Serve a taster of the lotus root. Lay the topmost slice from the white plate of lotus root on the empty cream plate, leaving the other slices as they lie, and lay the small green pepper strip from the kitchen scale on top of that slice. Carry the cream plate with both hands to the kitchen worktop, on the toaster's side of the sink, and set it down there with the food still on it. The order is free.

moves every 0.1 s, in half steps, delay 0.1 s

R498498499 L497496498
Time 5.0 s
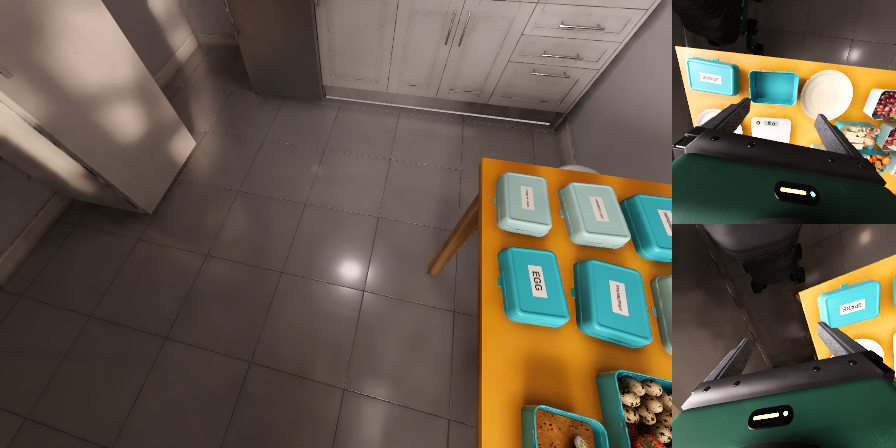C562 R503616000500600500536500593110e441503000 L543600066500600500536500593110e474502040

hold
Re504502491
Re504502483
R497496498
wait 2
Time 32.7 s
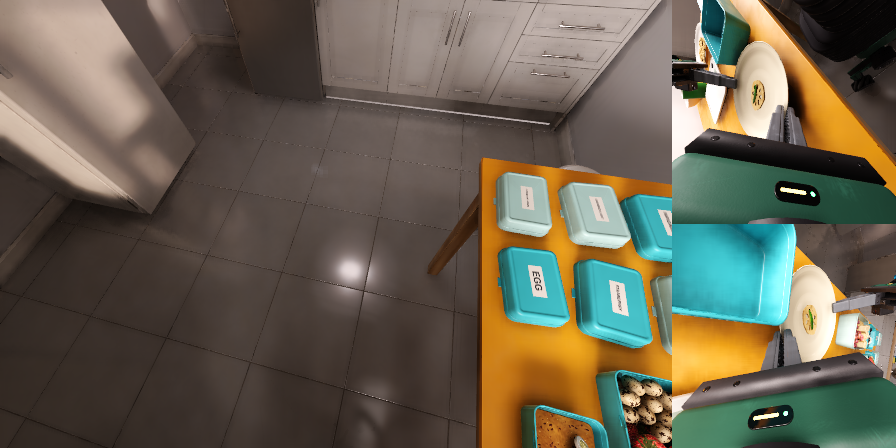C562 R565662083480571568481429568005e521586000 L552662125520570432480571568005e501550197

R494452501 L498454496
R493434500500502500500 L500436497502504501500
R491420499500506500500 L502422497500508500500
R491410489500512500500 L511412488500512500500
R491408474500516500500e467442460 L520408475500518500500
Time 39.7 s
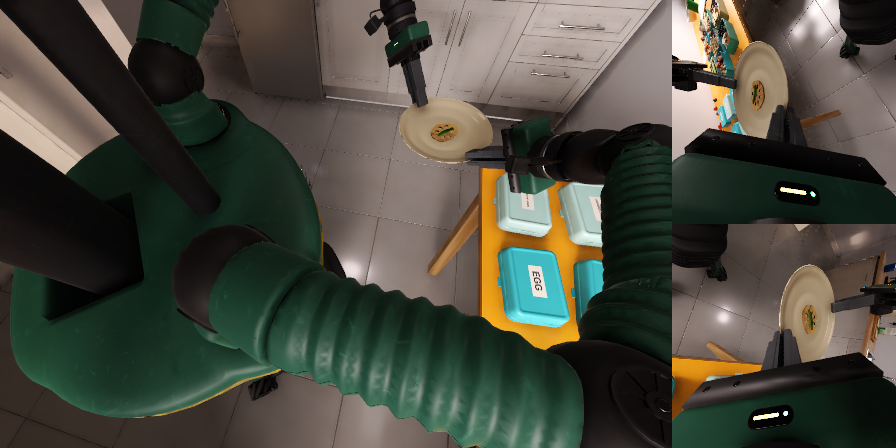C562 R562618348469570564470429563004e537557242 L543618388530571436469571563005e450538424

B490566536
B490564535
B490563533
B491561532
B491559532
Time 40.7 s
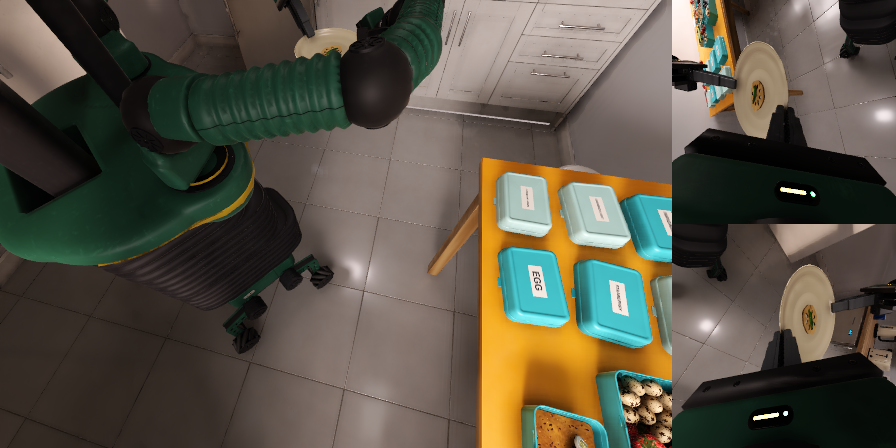C562 R501618436453570554454429553004e506557323 L471618469546571446453571553005e376538478

B493544524
B494541522
B495539520
B495536519
B495532518
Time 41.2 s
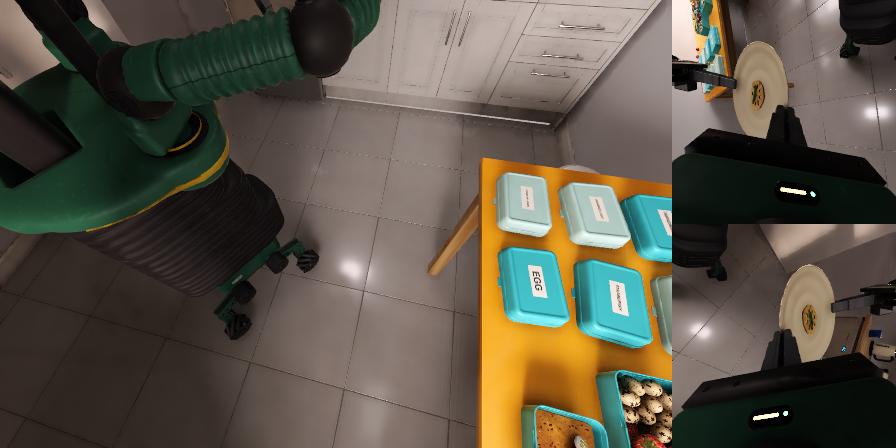C562 R475618461449570549449429549004e490557350 L443618492551571450449571549005e347538492

B496529516
B497526514
B497522512
B497519510
B498516509
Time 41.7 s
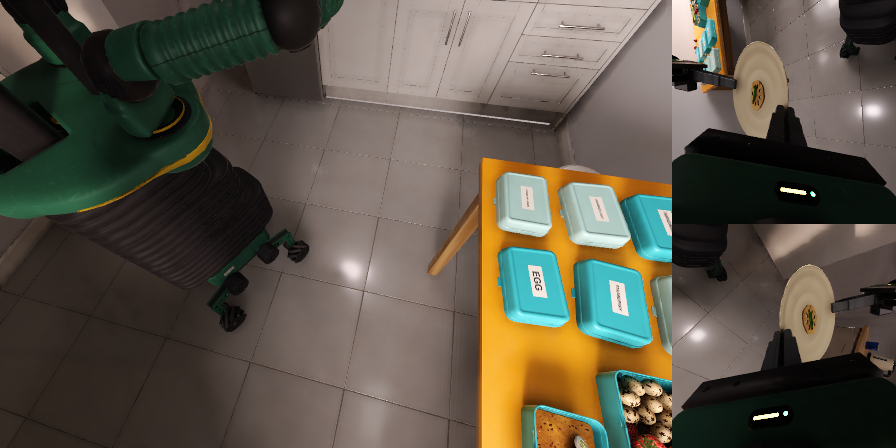C562 R458618475446570546447429546004e479557367 L425618504553571453446571546005e327538500

B499513507
B499509505
B499505503
hold
hold
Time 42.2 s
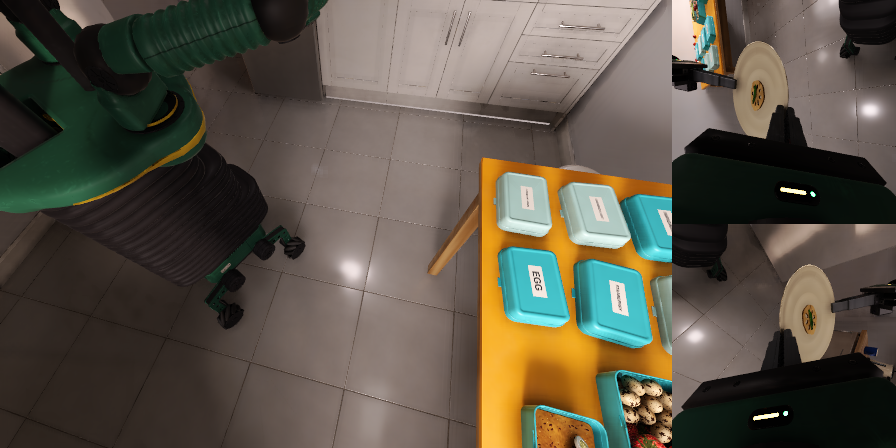C562 R452618481445570545446429545004e474557373 L418618509554571454445571544005e319538502

hold
hold
hold
hold
R497496498500500500500 L497496498500500500500 B501500500
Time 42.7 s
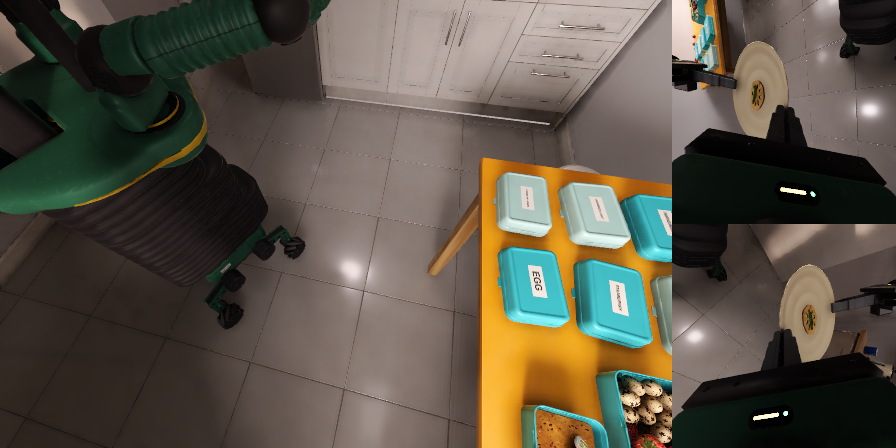C562 R452618480445570545446429545004e474557373 L418618508554571455445571545005e319538502

B505501501
B510502503
B515503505
L499500504 B519504506
B524505507
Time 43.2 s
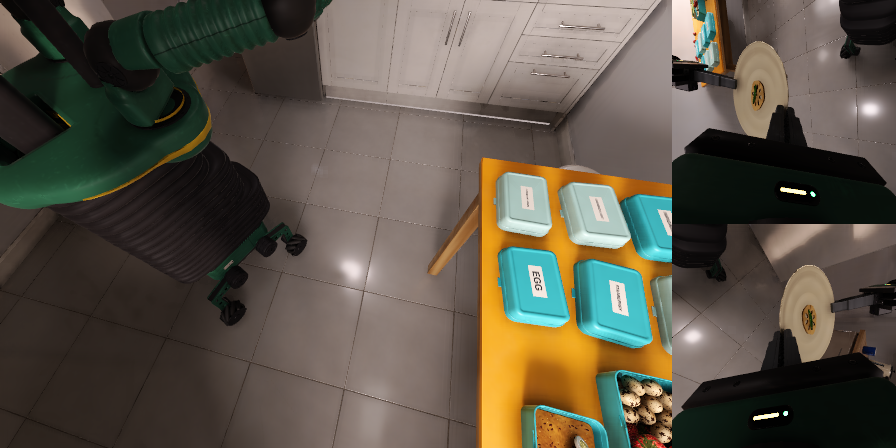C562 R454618484444570545446428544004e476558378 L419618512555570455445571544005e320538506

B530505509
B534506510
B538507511
B543509513
B547510514
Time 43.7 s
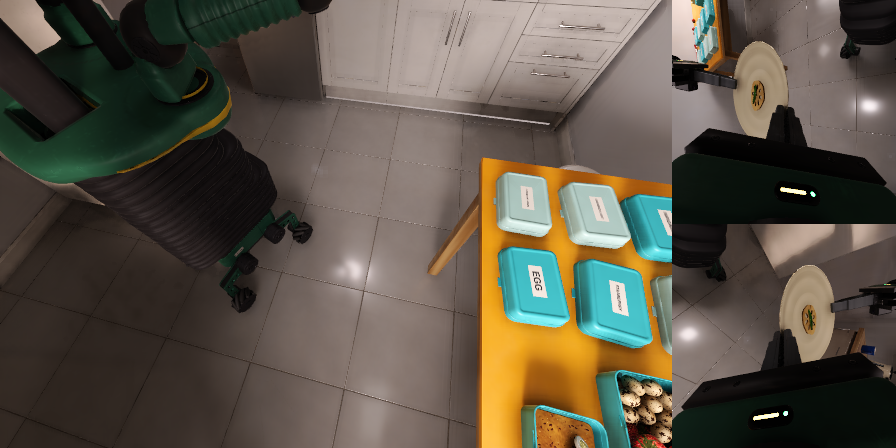C562 R459618506443570543444428542004e484558398 L424618533556570457443571542005e324539520

B550510515
R497496500 B554510516
B557511517
B560512518
B562513519
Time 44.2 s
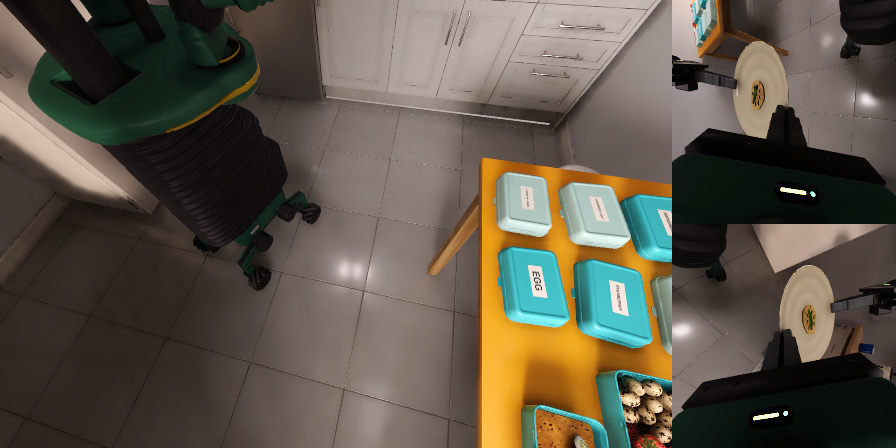C562 R466618540440570539442428538004e497558432 L428618564559570461441571538005e330539545

B565514520
B567514520
R497496500500500497500 B568514520
B569514521
R497496498 B570514521
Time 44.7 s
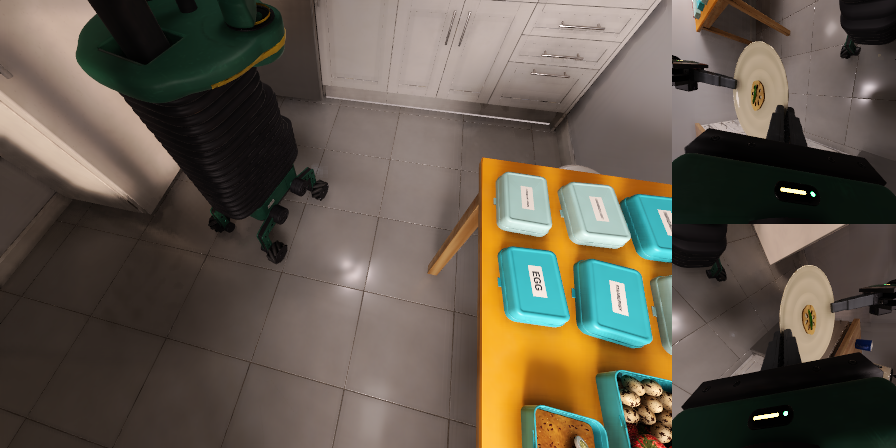C562 R470618583437570534439428534004e510558477 L431618604562570465438571533005e334539576

B571514521
L497496498500500503500 B571515521
B571515521
B570515521
B569514521
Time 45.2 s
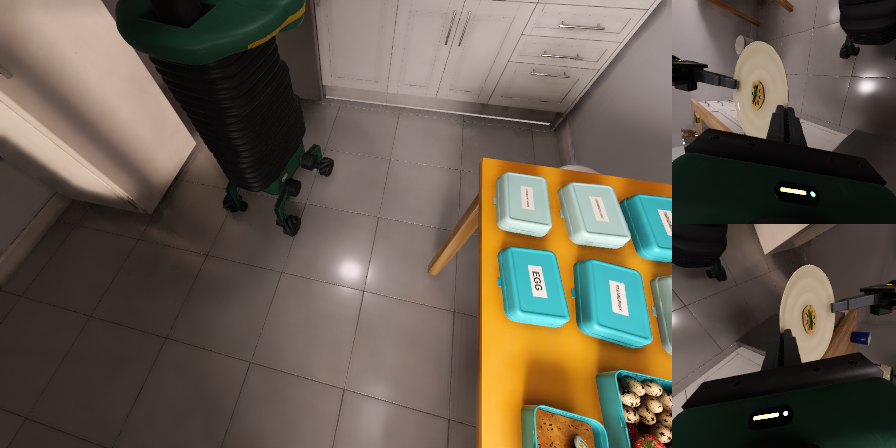C562 R472618624435570529436428529004e520557526 L432618642564571470435571529005e337538611

B567514521
B566513520
B564513519
B562513518
B559512518
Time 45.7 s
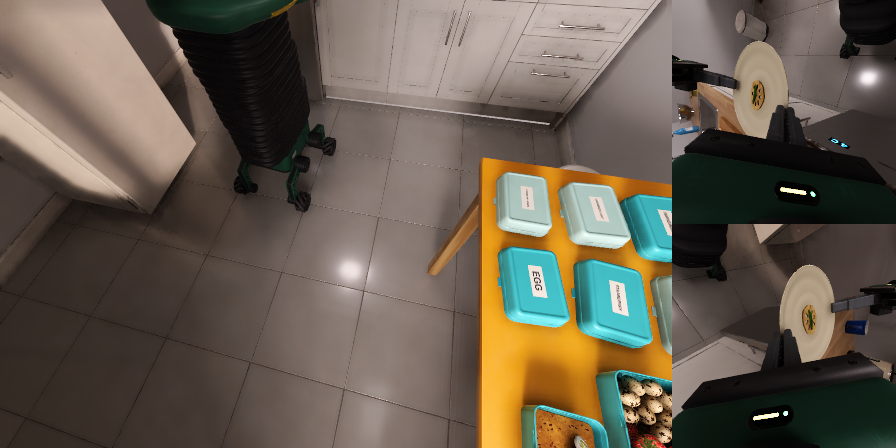C562 R470618671433570524434429523004e526557573 L428618686566571476433571523005e337538643

B556511517
B553511516
B549510515
B545509513
B542508512
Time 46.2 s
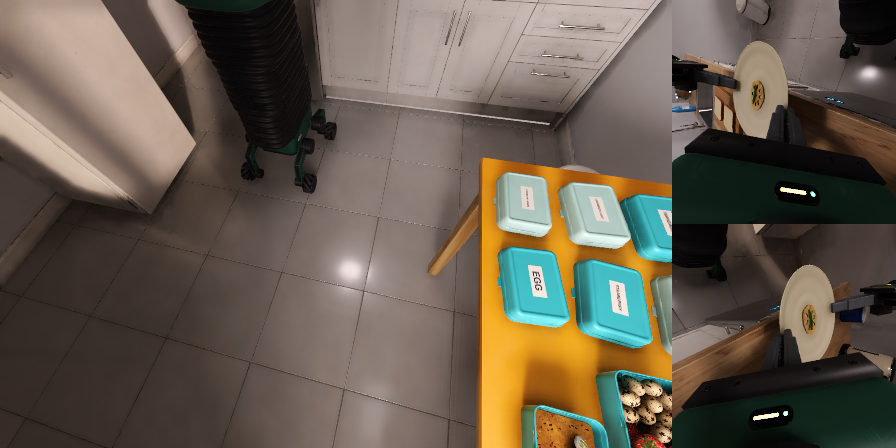C562 R466618702431570520433429520004e528557612 L424618715568571480432571519005e335538670

B538507511
B533506510
B528506509
B523505507
B518503505
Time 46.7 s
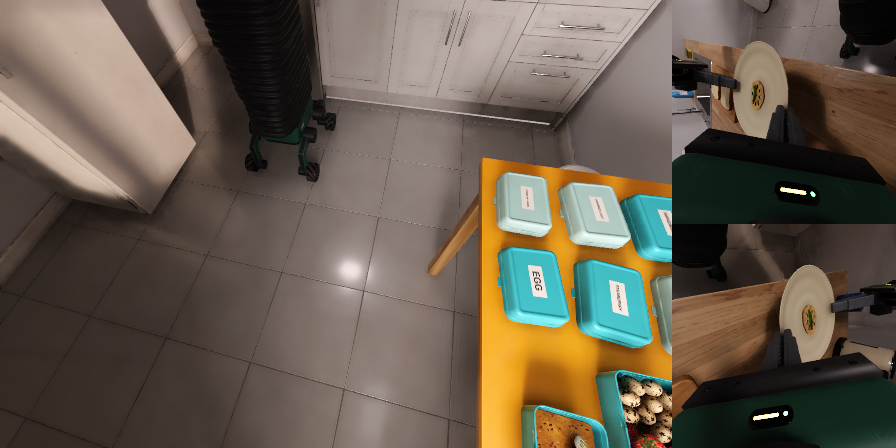C562 R462618727431570517432429517004e528557638 L419618737569571483431571516005e333538687

B513502504
B509502503
hold
hold
hold
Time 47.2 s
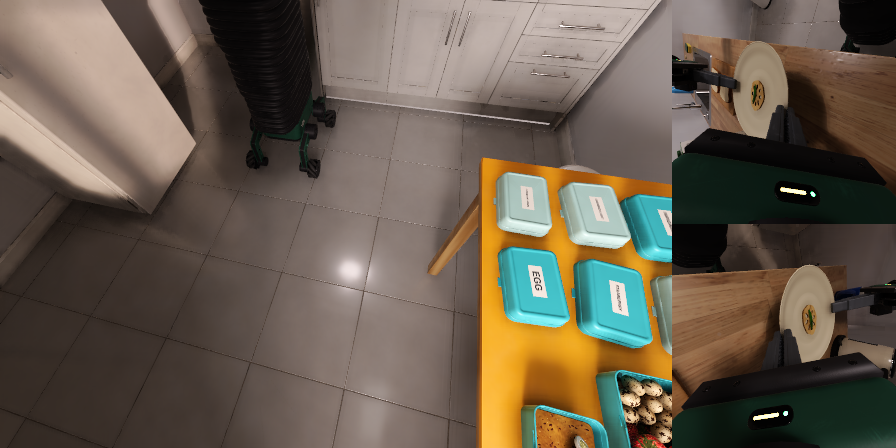C562 R461618733430570516432429516004e528557646 L418618743569571483431571515005e332538693

hold
hold
hold
hold
R500496497
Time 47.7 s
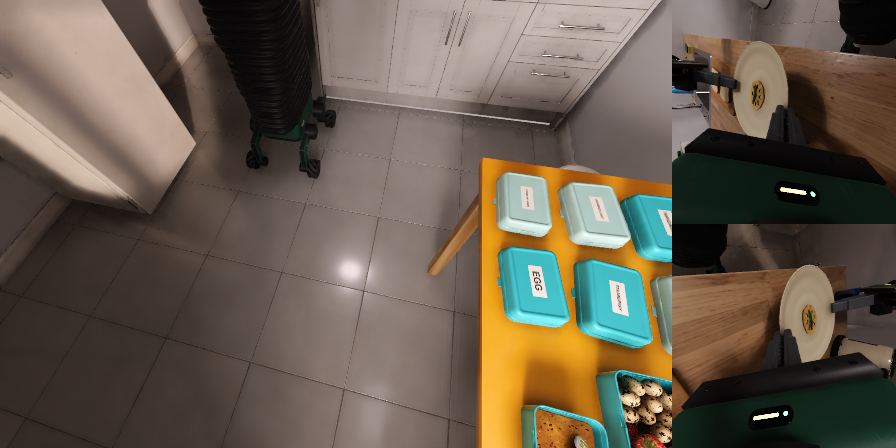C562 R461618732430570516432429516004e528557646 L418618742569571483431571515005e332538693

hold
hold
hold
R500502500 L500504500
R502512504 L502512504
R506528509 L506528509
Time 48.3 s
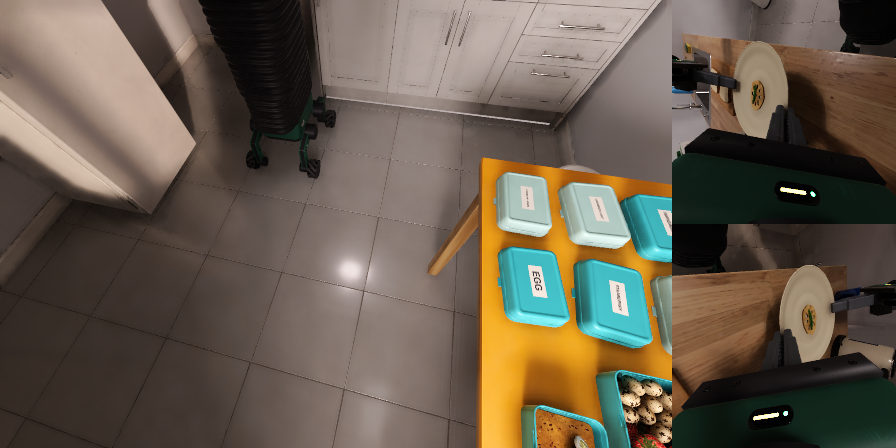C562 R461619733430570516432429516004e528558646 L418619743569571483431571515005e332539693

R508542513 L508542513
R505550511 L505550511
R503548507 L503548507
R500536500 L500534500
R500520497 L500520497
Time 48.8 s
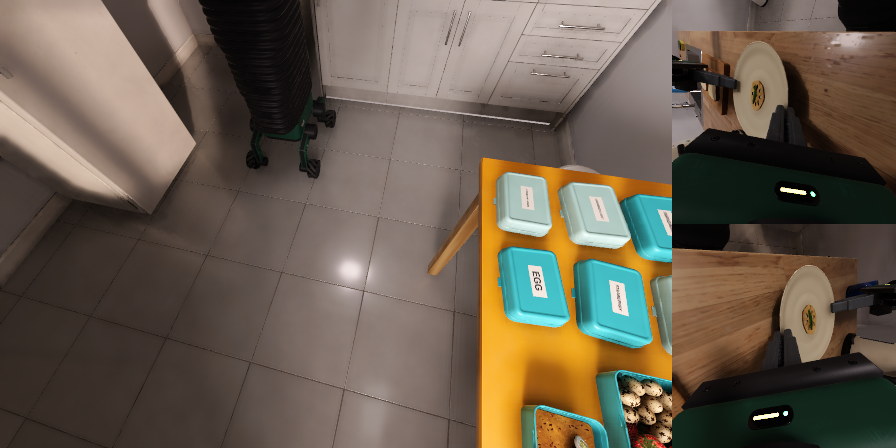C562 R463631736430570516432428516004e527564650 L420631746569571483431571515005e334547698

hold
hold
hold
R500498497 L500498497
R500502497 L500502497
R500506497 L500506497
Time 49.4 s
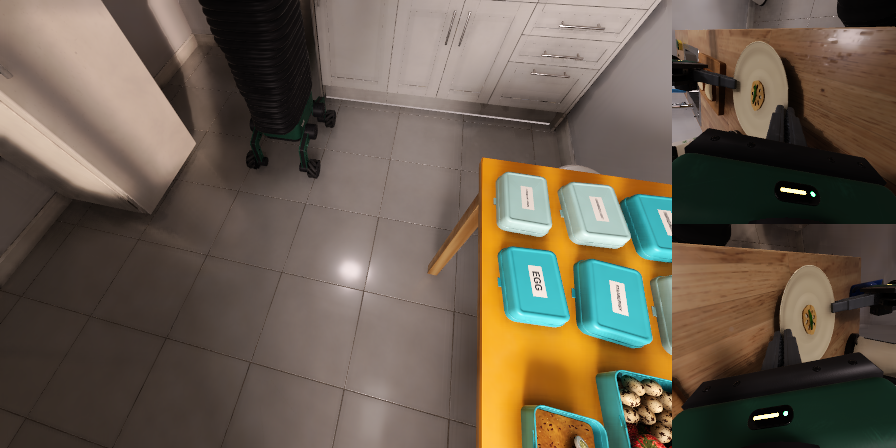C562 R463633736430570516432429516004e527566650 L420633745569571483431571515005e334548699

R498506499 L498506499
R498504499 L498506499
R500504497 L500504497
R500504497 L500504497
R500504497 L500504497
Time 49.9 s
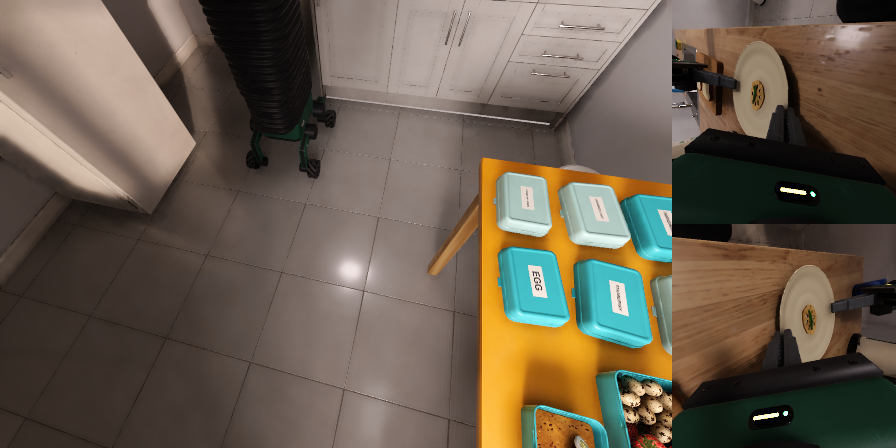C562 R463635736430570516432429516004e527567651 L420635746569571483431571515005e334550699

R500496497 L500496497
hold
hold
hold
hold
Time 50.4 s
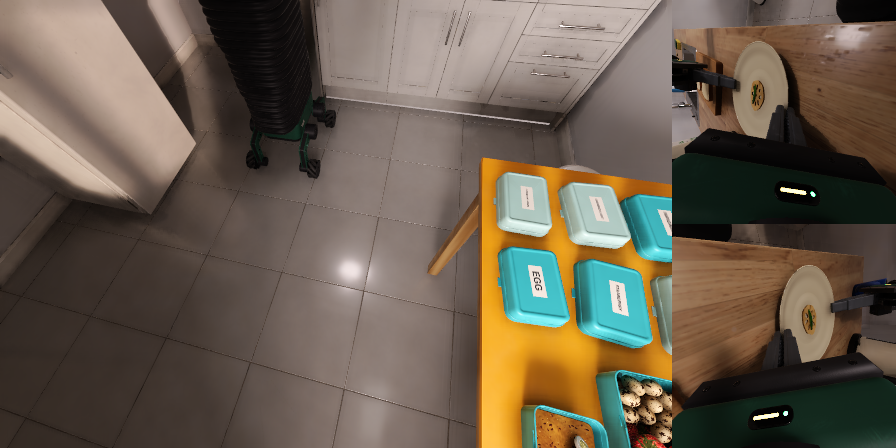C562 R463635736430570516432429516004e527567650 L420636746569571483431571515005e334550699

hold
hold
R500498497
hold
L500498497
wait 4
R500498497500500500514 L500498497500500500514
R500498497500500500509 L500498497500500500508
